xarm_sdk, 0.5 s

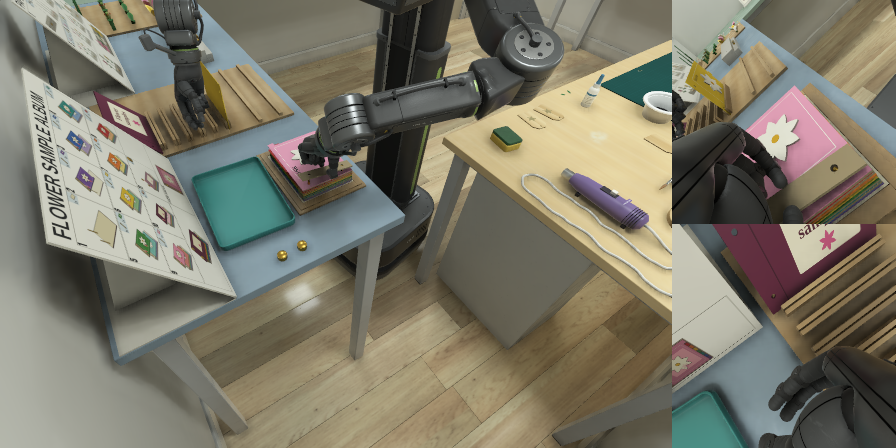R 585 -41 897, 14 79 -60, 15 -61 -77, 18, tips 13 24 104, 20 55 106, 6 54 105, -9 34 56, -18 33 50. L 468 233 859, 0 0 -100, 18 98 0, 10, tips 14 -22 91, 15 -52 93, 5 -37 55, -8 -35 48, -18 -34 44. Base. Camera 845 656 1368, -45 -46 -77, -72 69 1
right.set_servo_cartesian([585.3, -41.0, 897.0, -127.6, -12.1, -1.2])
right.set_gripper_position(188)
right.move_thumb(12.6, 24.2, 104.2)
right.move_index(19.8, 55.0, 105.8)
right.move_middle(5.8, 54.3, 105.1)
right.move_ring(-8.7, 33.7, 55.7)
right.move_little(-18.3, 33.0, 49.7)
left.set_servo_cartesian([467.8, 232.9, 859.1, 179.9, 0.2, 169.8])
left.set_gripper_position(100)
left.move_thumb(14.3, -22.5, 91.4)
left.move_index(14.6, -52.2, 92.7)
left.move_middle(5.3, -37.0, 54.7)
left.move_ring(-8.1, -34.8, 48.4)
left.move_little(-18.2, -34.2, 44.1)
base.move(0.0, 0.0, 0.0)

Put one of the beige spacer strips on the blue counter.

right.set_servo_cartesian([507.7, 45.0, 869.8, -125.8, -2.2, -16.9])
right.set_gripper_position(190)
right.move_index(19.5, 54.9, 105.8)
right.move_ring(-8.7, 33.7, 55.8)
right.move_little(-18.1, 33.0, 49.8)
left.set_servo_cartesian([467.7, 233.2, 859.0, 179.9, 0.2, 169.8])
left.set_gripper_position(0)
left.move_thumb(14.7, -24.9, 89.5)
left.move_index(15.9, -46.5, 89.7)
left.move_middle(5.3, -37.0, 54.8)
left.move_ring(-8.2, -34.4, 48.6)
left.move_little(-18.0, -34.2, 44.1)
base.move(0.1, 0.0, 0.0)
